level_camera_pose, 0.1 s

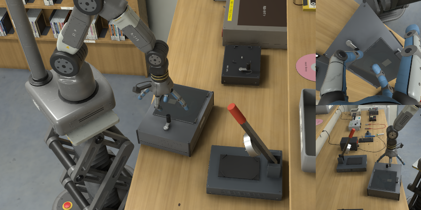R -85 1214 1201, 1 100 0, 38 0 93, 31, tips 0 -23 122, 88 0 115, 0 21 123, -88 0 115. Camera 1364, -6 71 70, 100 9 0
R479803550501600500538500593031t500500500i500500500m500500500r500500500

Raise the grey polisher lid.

R476802561502600499538500593058t500487500i508500493m500515501r492500493
